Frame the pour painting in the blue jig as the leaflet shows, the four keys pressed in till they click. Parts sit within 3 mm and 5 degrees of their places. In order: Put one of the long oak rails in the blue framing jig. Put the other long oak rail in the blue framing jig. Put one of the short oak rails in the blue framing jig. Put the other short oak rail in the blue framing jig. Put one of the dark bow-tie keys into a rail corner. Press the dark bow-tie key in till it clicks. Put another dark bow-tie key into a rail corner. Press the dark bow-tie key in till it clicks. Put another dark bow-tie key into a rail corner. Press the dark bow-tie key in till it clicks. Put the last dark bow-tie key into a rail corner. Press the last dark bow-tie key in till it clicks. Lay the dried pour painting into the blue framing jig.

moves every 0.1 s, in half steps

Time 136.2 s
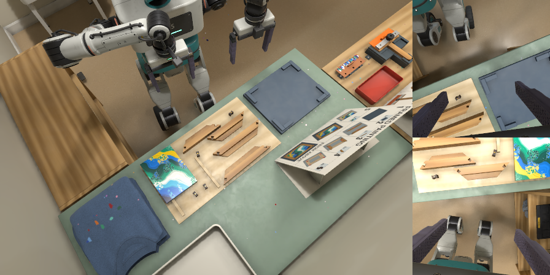C568 R463691384500600500407500462128e389637379 L534694414500600500593500538128e567640480

hold
B500500497
B500500488
B500500475
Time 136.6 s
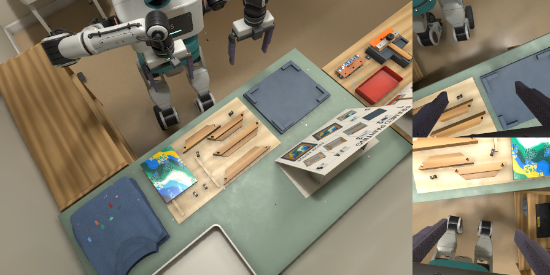C568 R461691384500600500406500465128e388637380 L532694411500600500594500535128e567640478

R498500499 L498500499 B500500463
B500500453
L498500499 B500500444
B500500436
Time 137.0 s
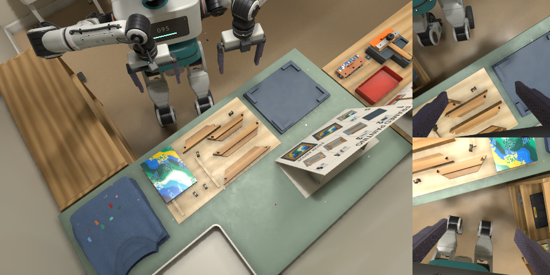C568 R447691382500600500402500479128e375637388 L521694398500600500598500521128e566640461

R497500501 L498500499 B500500430
B500500426
B500500424
B500500424
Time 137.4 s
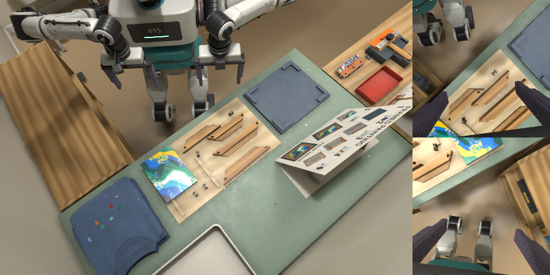C568 R425691384500600500400500502128e357637405 L502694382500600500600500498128e560639433

B500500426
B500500430
B500500437
B500500445
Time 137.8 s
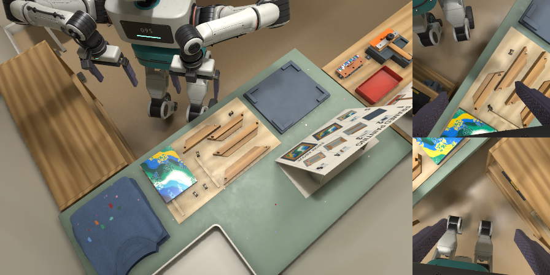C568 R407691389500600500403500523128e344637425 L481694372500600500597500478128e548639409

B500500454
R501500498 B500500465
B500500477
R503500499 L503500499 B500500489
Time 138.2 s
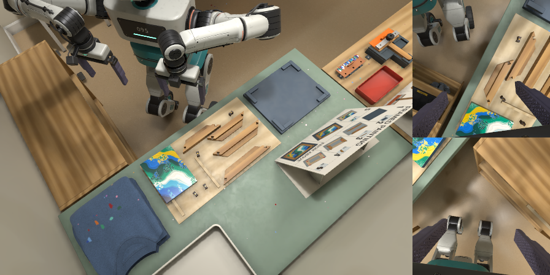C568 R399691393500600500405500532128e339637436 L471694369500600500595500468128e540639398

B505500497
B516500500
B531500501
B544500500
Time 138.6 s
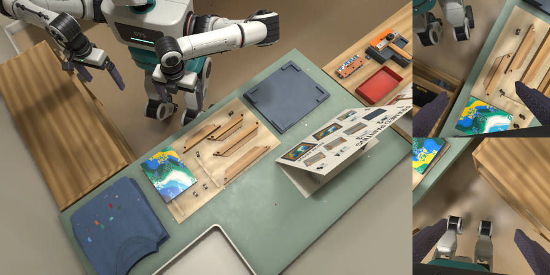C568 R396691384500600500405500532128e337637430 L469693361500600500595500468128e538640391

L499502497 B553500500
B558500500
B559500500
B556500500
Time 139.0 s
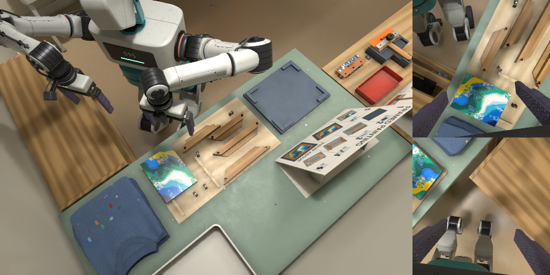C568 R388691360500600500405500532128e329637407 L461694336500600500595500468128e530640368

L500500500 B549500500
B539500500
B526500500
B511500500
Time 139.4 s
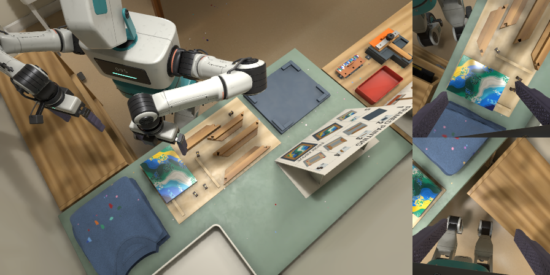C568 R383692345500600500405500532128e324637390 L456694321500600500595500468128e524640351

B501500505
B498500516
B499500530
R502502497 B501500543
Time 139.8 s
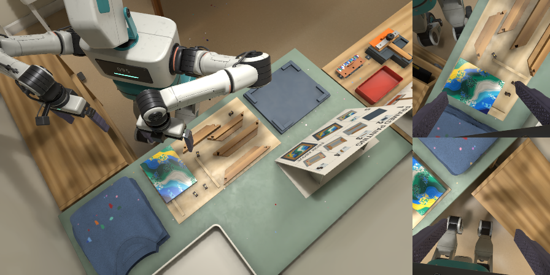C568 R389691343500600500403500526128e326637385 L463694324500600500597500475128e528640356

L503500499 B501500553
B501500562
L502500501 B500500568
B500500572
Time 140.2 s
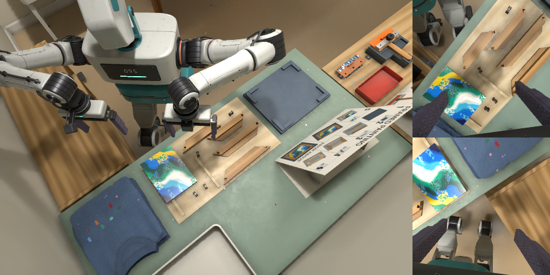C568 R406691337500600500400500507128e335637367 L482694333500600500600500494128e540640375

B500500574
B500500573
B500500569
B500500562
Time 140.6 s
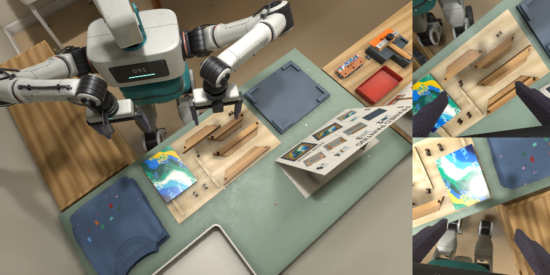C568 R426691335500600500401500485128e351637348 L502694348500600500599500515128e549640402

B500500553
B500500543
B500500531
B500500518
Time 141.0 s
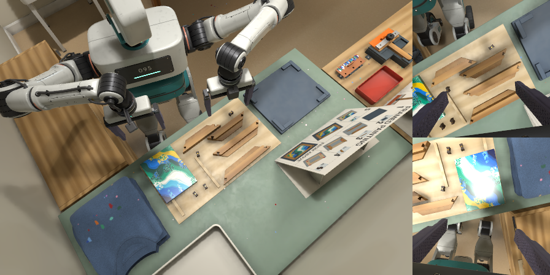C568 R437691336500600500404500473128e363637339 L511694357500600500596500527128e551640418

L498500499
R498500499
L498500499
hold
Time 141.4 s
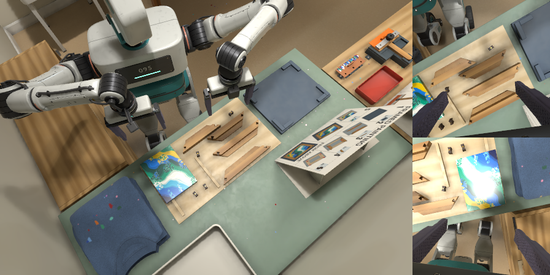C568 R437691336500600500404500473128e363637338 L511694357500600500596500527128e551640419

hold
R473506497 L505508492500486500460
R442512494 L510518480500470500460
R408516492 L513530468500454500460
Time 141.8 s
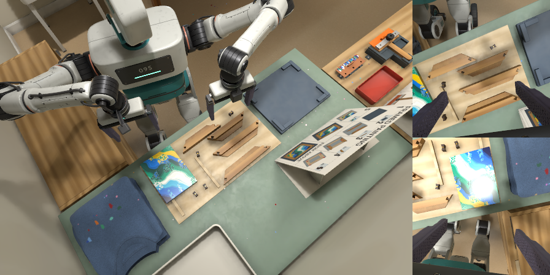C568 R429693335500600500404500473128e357639338 L512696354500600500591500542128e551640418

R386520490e391532517 L519536462500442500500e494496482
R375522488e384540527 L521540459500436500460
R374524490e389548534 L520540456498436499460e501512472
R374524490e396554541 L522542457498436499460e502518471
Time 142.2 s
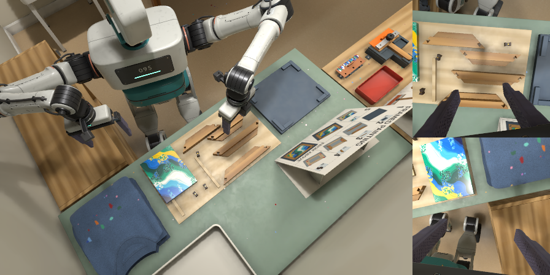C568 R402698332501600500404501473128e333648343 L517705345500600500561500579071e550641413

R375522488e404560548 L522542457498434499460e502520471
R374522490e411564555 L521540459498434499500e503522469
R375524488e420566561 L519540458500436500500e497516470
R380522489e433564562 L520540456500436500500e497516470
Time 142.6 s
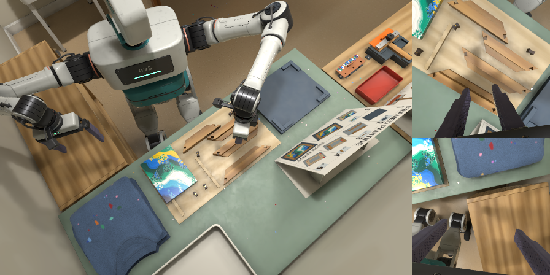C568 R375703330501600500404501473128e312662356 L521714336500600501515499599042e550645406

R389520489 L522540457498434499500e500522469
R417514493 L522540457498434499500
R448508496 L522542457498436499500
R474504496 L521544459498438499500e496526469
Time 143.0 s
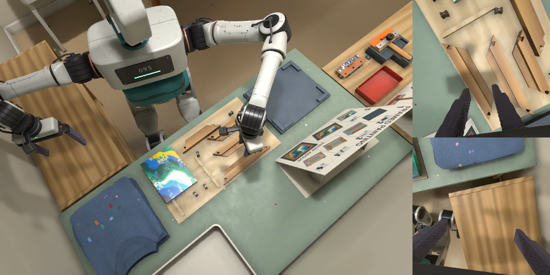C568 R360706329501600500404501473128e303672366 L526723326500600501466499594042e549648398

L519548462498442499500e497530470
L514554471497456501500
L510556480497470501500
L505550492498484499500
